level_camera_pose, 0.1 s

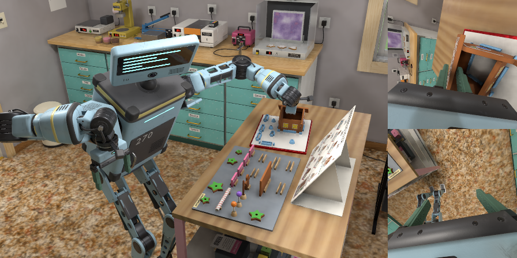R -297 751 1041, 0 100 0, -66 0 -75, 110. L 468 887 1783, 25 64 73, -22 77 -60, 20. Base. Camera 1012, -2 49 87, 100 4 0
R426688510500600500434500425110 L617722696525564573478577440020 B500500500

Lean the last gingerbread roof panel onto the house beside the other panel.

L616719692526564573478577440020
